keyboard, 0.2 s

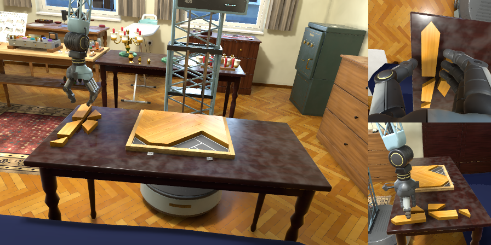R -462 533 1280, 0 100 0, 100 0 3, 58, tips 0 -42 176, 30 40 178, 0 40 178, -30 40 178. Camera 612, 4 43 90, 100 -8 0

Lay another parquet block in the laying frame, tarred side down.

> a3 f20 s2
